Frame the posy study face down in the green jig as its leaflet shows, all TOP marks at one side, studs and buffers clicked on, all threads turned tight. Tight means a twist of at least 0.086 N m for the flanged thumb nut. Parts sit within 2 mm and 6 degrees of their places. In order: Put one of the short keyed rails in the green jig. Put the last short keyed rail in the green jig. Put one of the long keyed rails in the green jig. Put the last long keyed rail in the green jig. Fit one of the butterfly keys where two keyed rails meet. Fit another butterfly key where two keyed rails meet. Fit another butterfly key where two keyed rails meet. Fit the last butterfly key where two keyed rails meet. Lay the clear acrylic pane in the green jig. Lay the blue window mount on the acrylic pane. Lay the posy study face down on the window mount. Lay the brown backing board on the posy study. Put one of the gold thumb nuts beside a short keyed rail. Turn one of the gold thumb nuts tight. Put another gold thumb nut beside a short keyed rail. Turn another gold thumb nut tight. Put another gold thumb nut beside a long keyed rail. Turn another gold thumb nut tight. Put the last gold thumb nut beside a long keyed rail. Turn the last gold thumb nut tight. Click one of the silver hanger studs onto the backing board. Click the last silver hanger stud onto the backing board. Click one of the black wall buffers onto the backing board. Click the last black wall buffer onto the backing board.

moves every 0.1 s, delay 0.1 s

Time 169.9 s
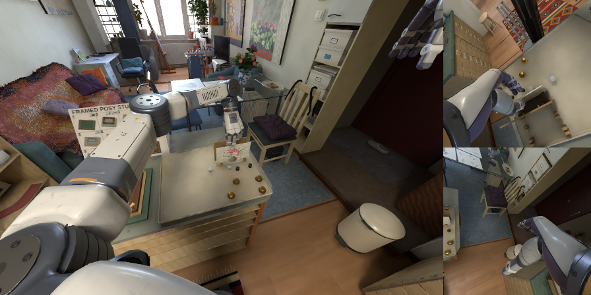C541 R596514335500600500542500591096t515488623i521606624m504606625r487607622l472604602e617511250 L511608385494598521474478594019t515470625i523436625m507436625r490460566l478461559e455552342 E525541

L500506501
L500502500
hold
hold
hold
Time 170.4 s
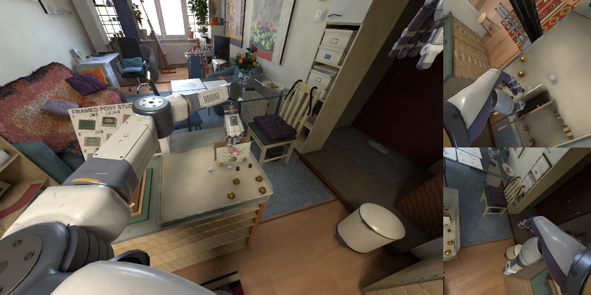C541 R596514335500600500542500591096t515488623i521606624m504606625r487607622l472604602e617511249 L511610385494598521475478594019t515470625i523436625m507436625r490460566l478461559e456553342 E525541

L500504500
L500508500
L500514500
L500516500500499500500t500494500i500504500m500505500
L500515500
L500510500t500494500i500504500m500505500
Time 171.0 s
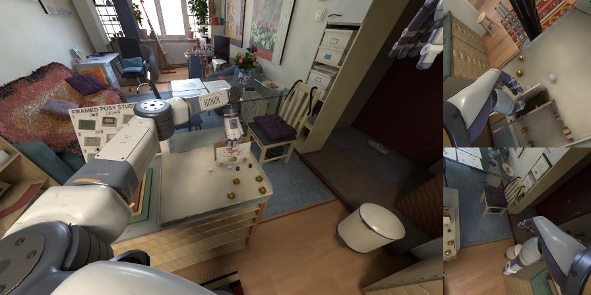C541 R596514335500600500542500591096t515488623i521606624m504606625r487607622l472604602e617511249 L511615385494598521474478594017t515469625i523437625m507437625r490460566l478461559e456556342 E525541

Lt500495500i500505500m500505500
Lt500495500m500505500
Lt500495500i500505500m500505500
Lt500495500i500505500m500505500
Lt500500499i500505500m499500499
